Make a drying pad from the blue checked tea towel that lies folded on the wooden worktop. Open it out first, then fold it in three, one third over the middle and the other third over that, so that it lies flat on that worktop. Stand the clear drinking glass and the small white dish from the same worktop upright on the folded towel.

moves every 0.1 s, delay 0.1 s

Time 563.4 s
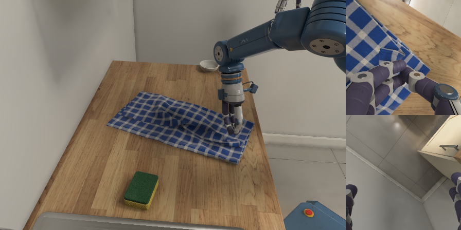C536 R632599594497600492421493439126t500425646i512574647m488574647e681569535 L548639427514593466523463410000t500504645i512496647m488496646e578542383

Lt500499500
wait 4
Lt500500499m500501500
Lm500501500
hold
hold
Li500502499
Lt500499499
hold
Lm500501499
L502498496500499501500t500499500m500500499
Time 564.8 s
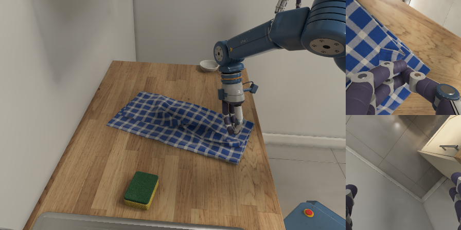C536 R632599594497600492421493439126t500425646i512574647m488574647e681569535 L548639427514593466523463410000t500505644i512497646m488497646e578542383

L501498497499495503500t500507502i500493501m500491501
L500499499499491506500t500523502i500479502m500476502
L499499500499488508500t500528501i500474501m500470501
L499499500499488508500t500528500i500474500m500473500
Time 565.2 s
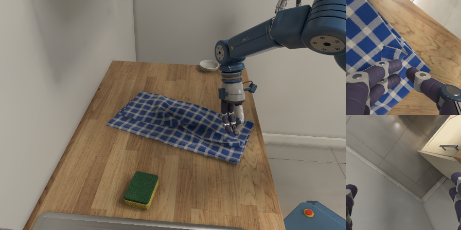C536 R632599594497600493421493439126t500425646i512574647m488574647e681569535 L547639428511593466533464413016t500518646i512485647m488484648e578542384

L499498499499488508500t500517499i500481499m500483499
L499498500499489508500t500508499m500492499
L499499500499489508500
L499499500499488508500
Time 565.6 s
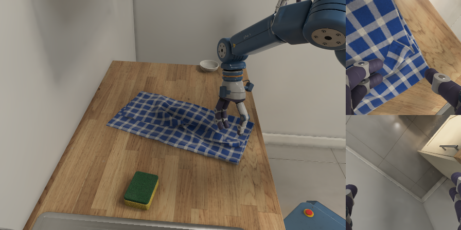C536 R632599594497600493421493439126t500425646i512574647m488574647e681569534 L546639430505594466551468420059t500539645i512463647m488463647e580540386

L499499500499488509500
L499499501499488509500
L499499501499489508500
L499498501499488508500
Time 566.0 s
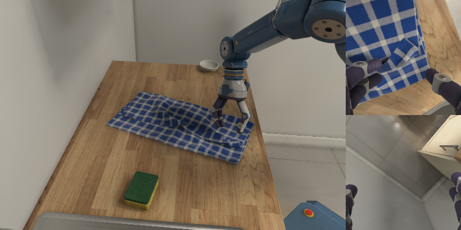C536 R632599594497600493421493439126t500425646i512574647m488574647e681569534 L545639432499594465567474431059t500539645i512462647m488462647e581538390

L499498500499488508500
L498499501499488508500
L498499501499489508500
L498499501499489509500
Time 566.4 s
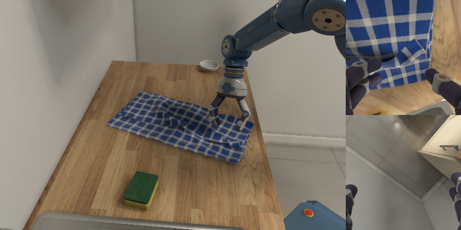C536 R632599594497600493421493439126t500425646i512574647m488574647e681569534 L543639434494593463580482443059t500539645i512462647m488462647e582535395

L499499501499489509500
L499499501499489508500
L499499501499488508500
L498499501499488508500
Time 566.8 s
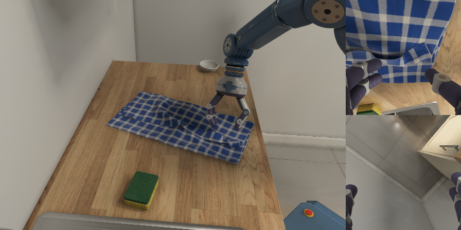C536 R632599594497600493421493439126t500425646i512574647m488574647e681569534 L542639435489591460590492457059t500539645i512462647m488462647e584534401

L498499501499488509500
L498499502499489509500
L498499502500489508500
L498501501500489508500
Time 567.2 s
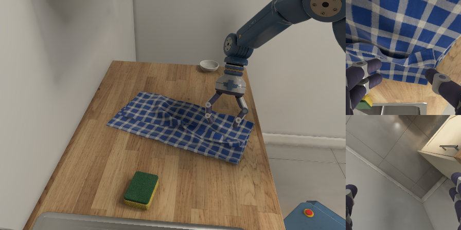C536 R632599594497600493421493439126t500425646i512574647m488574647e681569534 L541639437485589456596503472059t500539645i512462647m488462647e585533407

L499510498499493505500
L499520495499497502500
L498523491
L496519487
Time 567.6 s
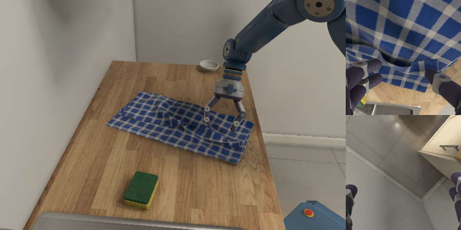C536 R632599595497600492421493439126t500425646i512574647m488574647e681569534 L540645438483587454598508480059t500539645i512462647m488462647e584535412

L495511481
L494503477
L494498476
L493498476
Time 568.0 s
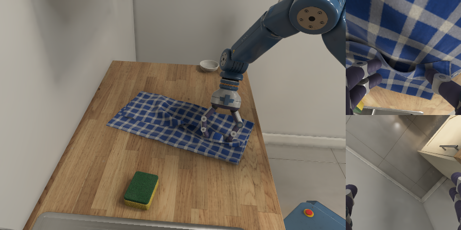C536 R632599594497600492421493439126t500425646i512574647m488574647e681569535 L537649431484588455598508480059t500539645i512462647m488462647e579539406

L493499476
L493498475
L494498474
L494497474
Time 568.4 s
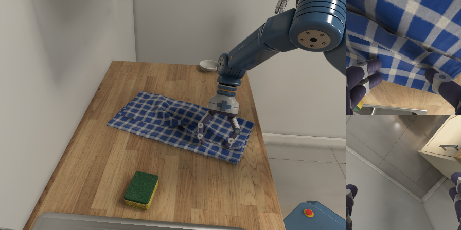C536 R632599595497600492421493439126t500425646i512574647m488574647e681569535 L534649423483588455598508480059t500539645i512462647m488462647e575544393

L495491475
L495482477499499499500
L498472482
L500467487
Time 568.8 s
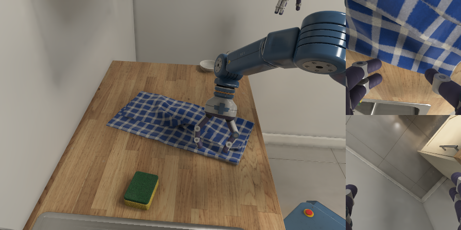C536 R632599594497600492421493439126t500425646i512574647m488574647e681569535 L531645416484588455598508480059t500539645i512462647m488462647e574550378

L502476491
hold
hold
hold
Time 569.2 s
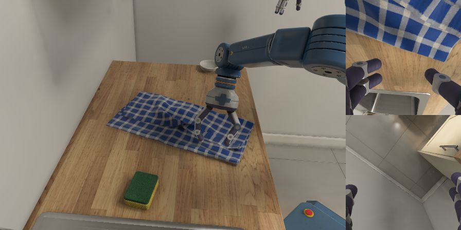C536 R632599594497600492421493439126t500425646i512574647m488574647e681569535 L530637414484588455598508480059t500539645i512462647m488462647e576549373

hold
hold
L503498497502496501500t500488500i500512500m500512500
L503499501504492502500
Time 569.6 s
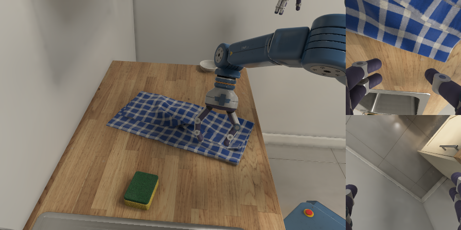C536 R632599594497600492421493439126t500425646i512574647m488574647e681569535 L530637415484588455598508481059t500539645i512462647m488462647e576549373

L502500504506488502500t500488500i500512500m500512500
L503500505507486502500t500498500i500502500m500502500
L503500506508485503500t500495499i500505499m500504499
L503499507508484503500t500499500i500502500m500501500
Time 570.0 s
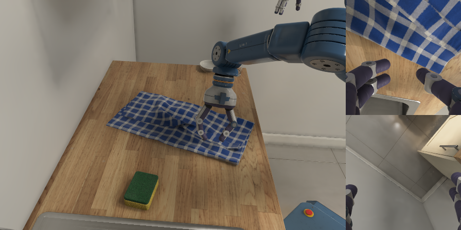C536 R632599595497600492421493439126t500425646i512574647m488574647e681569535 L531638419488591460599512498036t500527645i512474647m488474647e577548375

L503500507507484502500t500496499i500504499m500504499
L504500508507483502500t500498500i500503500m500503500
L503500509506483502500i500502500m500501500
L503500509505482502500t500499501m500501501
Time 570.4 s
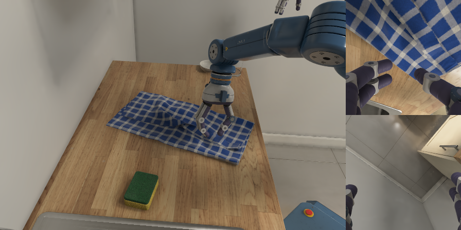C536 R632599594497600493421493439126t500425646i512574647m488574647e681569534 L531638424493594468596515523029t500524645i512477646m488477646e577546378

L503501509505483502500t500498500i500502500m500502500
L503500509505483502500t500501500i500499500m500499500
L503500508506483502500t500500501i500500501m500501500
L503500507507483502500
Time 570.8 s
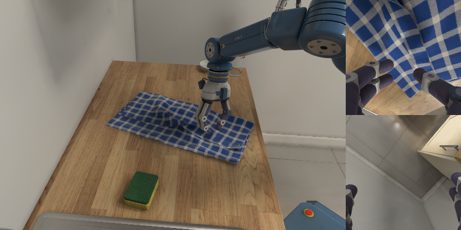C536 R632599595497600493421493439126t500425646i512574647m488574647e681569534 L531639430497596473587516547028t500523645i512478646m488478646e577543384

L504500507507483502500
L504500507507483502500
L503500508507483502500t500500499i500500499
L503500508507483503500
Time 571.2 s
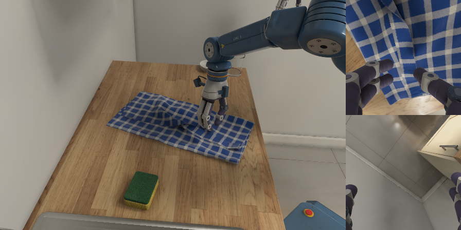C536 R632599594497600493421493439126t500425646i512574647m488574647e681569534 L532640436499598482573513568027t500523646i512478647m488478647e577543384

L504500508506483502500
L504500507506483502500
L503500507505484502500
L503500506505485501500
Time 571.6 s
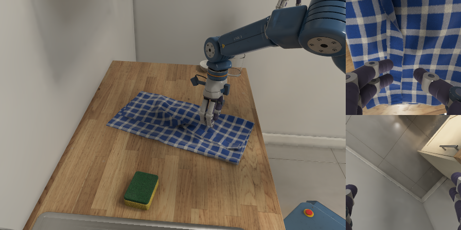C536 R632599594497600492421493439126t500425646i512574647m488574647e681569534 L532640441499600491554508584027t500523645i512478646m488478647e577543385

L503500505504488501500
L503500502503490501500
L503500499
hold
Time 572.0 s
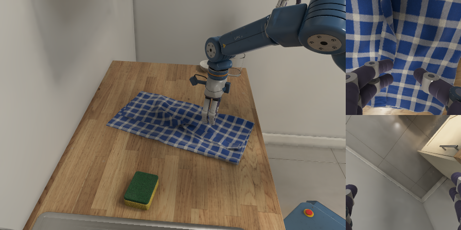C536 R632599595497600492421493439126t500425646i512574647m488574647e681569534 L533641445498600496539505592027t500523645i512478646m488478647e578542386

hold
hold
L501511492499499500500
L500523489498499501500
L500526489
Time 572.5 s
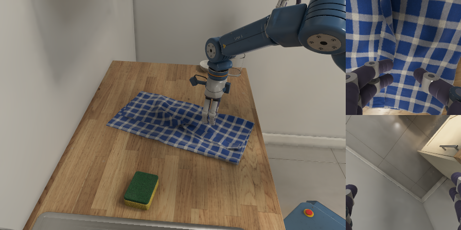C536 R632599594497600492421493439126t500425646i512574647m488574647e681569535 L533642445498600496539505592027t500523645i512478646m488478647e577543386

L500518492498500500500
L501509494499500500500
hold
Lt500501501
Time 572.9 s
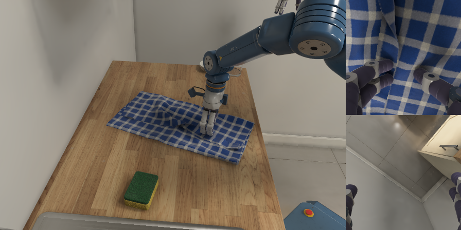C536 R632599594497600492421493439126t500425646i512574647m488574647e681569535 L532651443498600493539507592027t500523645i512478646m488478647e575546389

hold
Lt500508501i500494500m500493500
L502500493499500500500t500523500i500482500m500481500
L502500492t500539499i500471500m500470500
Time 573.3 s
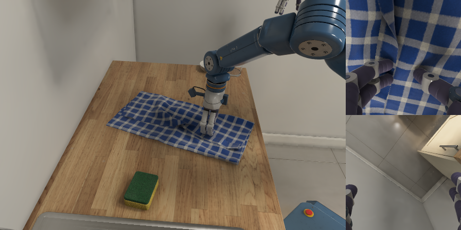C536 R632599594497600493421493439126t500425646i512574647m488574647e681569535 L532651443497600494539507592028t500523645i512477646m488477647e574546388

L501501492t500554494i500464500m500464500
L501501492t500549491i500472500m500470499
L500501492t500533491i500481499
L501500491500499499500t500516494m500490499
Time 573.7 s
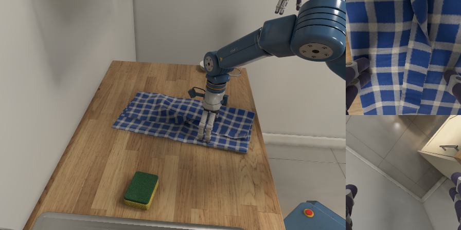C536 R632599594497600493421493439126t500425646i512574647m488574647e681569535 L532651442497600494539507592115t500574642i512441647m488441648e574547387

L501498491t500495504
L501497490t500485508m500499500
L501498491500500500500t500483508
L502499491t500488504
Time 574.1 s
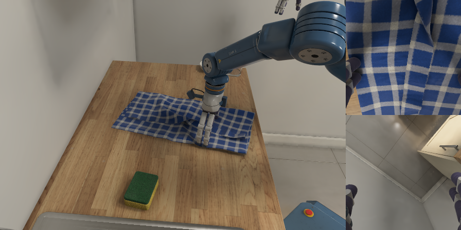C536 R632599594497600492421493439126t500425646i512574647m488574647e681569534 L531651441498600494539506592126t500581641i512433647m488431647e574548384

L501500491500500500500t500490503
L501500491t500492502
L501500490500499499500t500493502
L501500490t500493502
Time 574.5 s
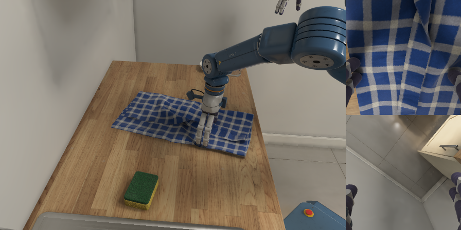C536 R632599595497600492421493439126t500425646i512574647m488574647e681569535 L530651440498600496539505592122t500571645i512433646m488432647e574549381

L501500490t500494502
L501500490499500500500
L501500490
L501500490
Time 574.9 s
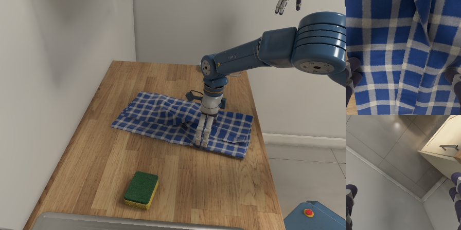C536 R632599595497600492421493439126t500425646i512574647m488574647e681569535 L530651439499600497539503592119t500568645i512433646m488432647e573551379

L501500490
L501500490t500497501
L501500490
L502500489
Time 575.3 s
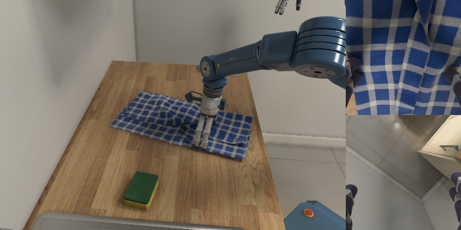C536 R632599594497600492421493439126t500425646i512574647m488574647e681569535 L529651437499600497539503592119t500568646i512433646m488432647e573552377

L502500489
L502500489500500499500
L501500490t500497501
L501500490
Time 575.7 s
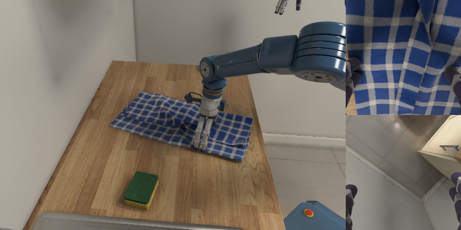C536 R632599595497600492421493439126t500425646i512574647m488574647e681569535 L529651436499600498539503592119t500568646i512433646m488432647e573554375

L502499490t500498501
L502499489
L502499489
L502500489
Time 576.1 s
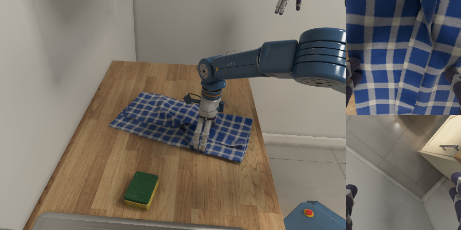C536 R632599595497600492421493439126t500425646i512574647m488574647e681569535 L528651435499600498539502592119t500569646i512433646m488432647e573555373

L502500489
Lt500498501
L502499490
L503497490
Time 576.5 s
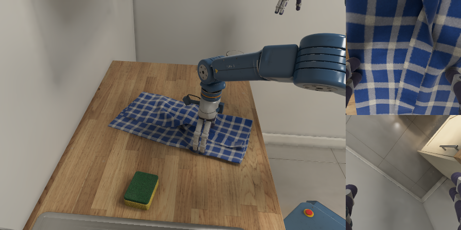C536 R632599594497600492421493439126t500425646i512574647m488574647e681569535 L528651433499600498539502592120t500569646i512433646m488432647e573557371

L503488491499499500500
L504477492
L504469493t500500499
L504469493t500501499
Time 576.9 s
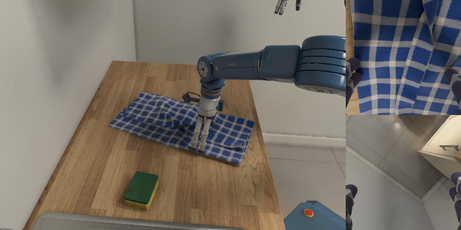C536 R632599594497600492421493439126t500425646i512574647m488574647e681569534 L527647433499600498539503592118t500567647i512433646m488432647e574556369

L504480493t500502499
hold
L503498493
L503499493
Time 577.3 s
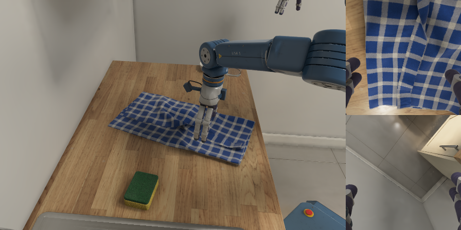C536 R632599594497600492421493439126t500425646i512574647m488574647e681569534 L528639433499600497539503592119t500569646i512433646m488432647e576554368

L503499494t500494500i500506500m500506500
L502499495t500488500i500512500m500512500
L500499497500501499500t500489500i500512500m500512500
L499499498t500492500i500512500m500511500
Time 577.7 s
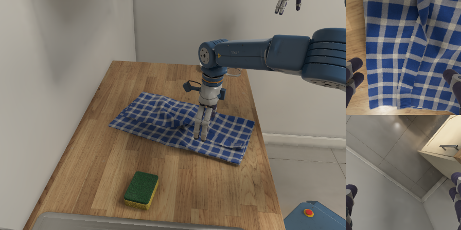C536 R632599594497600493421493439126t500425646i512574647m488574647e681569534 L527639433499600497539503592108t500563646i512438647m488438647e576553369

L498499499501501500500t500495500i500512500m500512500
L498499499501501500500t500496500i500512500m500512500
L498499498500502500500t500494500i500512500m500512500
L498499498t500493500i500512500m500512500
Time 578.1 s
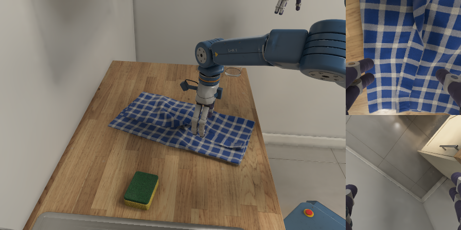C536 R632599595497600492421493439126t500425646i512574647m488574647e681569535 L525639435499600498541502591084t500554646i512453647m488453647e576551373

L498499499500501500500t500491500i500512500m500512500
L498499499t500491500i500512500m500512500
L498499499501501499500t500491500i500512500m500512500
L498499499t500491500i500505500m500505500
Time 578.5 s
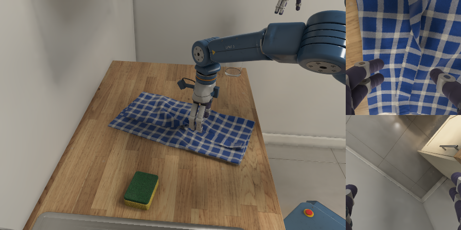C536 R632599595497600492421493439126t500425646i512574647m488574647e681569534 L523639436499600498543502590061t500545646i512467647m488466647e575549377

L498499499500501500500t500488500i500505500m500505500
L498499499500501500500t500488500i500502500
L498498499500501500500t500499500i500502500
L498499499500501500500t500496499i500505499m500505499
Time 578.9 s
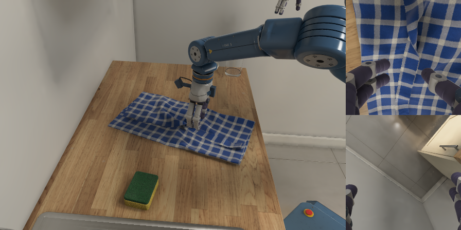C536 R632599594497600493421493439126t500425646i512574647m488574647e681569534 L521639438499600499545502590041t500532646i512474647m488474647e575548381

L497499499500501500500i500501500m500501500
L497499500501501500500t500493498i500503499m500503499
L498499500501501499500t500496500i500498500m500498500
L498499499500501499500t500498500i500501500m500501500
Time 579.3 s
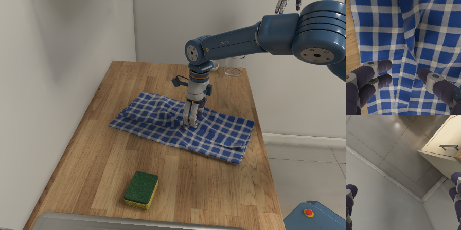C536 R632599594497600493421493439126t500425646i512574647m488574647e681569534 L518639440499600499546501589034t500528645i512477646m488476646e574547384

L498499499500501500500t500500501i500498501m500498501
L498499499500501500500
L498499499500501500500m500499500
L497499500500501500500
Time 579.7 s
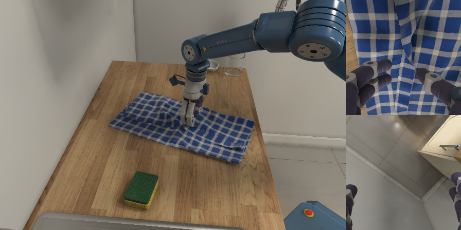C536 R632599595497600493421493439126t500425646i512574647m488574647e681569534 L517639442500600500548500588034t500527645i512476647m488476647e574547388

L497499500
hold
L502499496500500500500
L502498495
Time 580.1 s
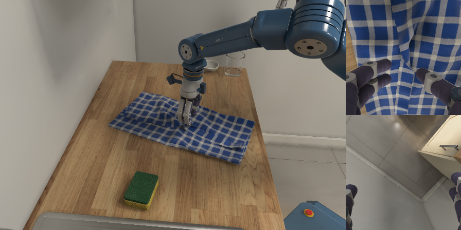C536 R632599595497600492421493439126t500425646i512574647m488574647e681569534 L515640443500600500549500587034t500527646i512475647m488475647e573547391

L502499495
L502505495
L503512495
L503516495
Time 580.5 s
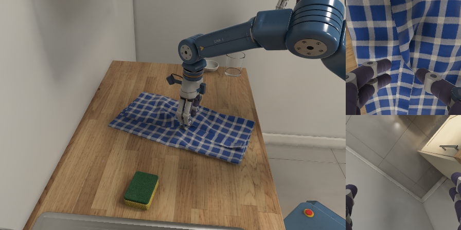C536 R632599594497600493421493439126t500425646i512574647m488574647e681569534 L515640443500600500550500587034t500527646i512475647m488475647e573547391

L502516495
L502514495
L503512495
L503507495
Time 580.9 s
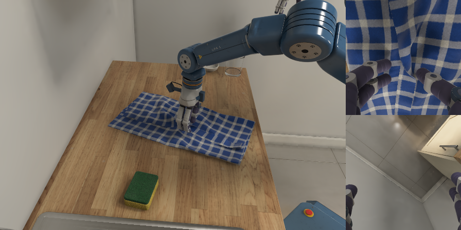C536 R632599594497600492421493439126t500425646i512574647m488574647e681569535 L515647443500600500550500587034t500527646i512475647m488475647e571549393

hold
hold
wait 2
Lt500495500i500506500m500505500
hold
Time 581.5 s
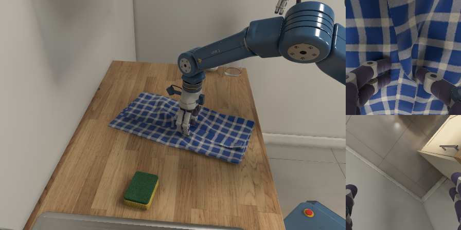C536 R632599594497600492421493439126t500425646i512574647m488574647e681569535 L515650443500600500550500587034t500527646i512475647m488475647e571550393

Lt500495500i500506500m500505500
Lt500495500i500506500m500505500
Lt500495500i500506500m500505500
Lt500495500i500506500m500505500
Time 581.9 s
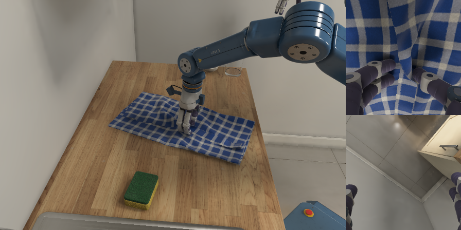C536 R632599594497600492421493439126t500425646i512574647m488574647e681569535 L515650443500600500550500587022t500521646i512482647m488481647e571550393

Lt500495500i500506500m500505500
Lt500495500i500506500m500505500
Lt500495500i500506500m500505500
Lt500495500i500506500m500505500
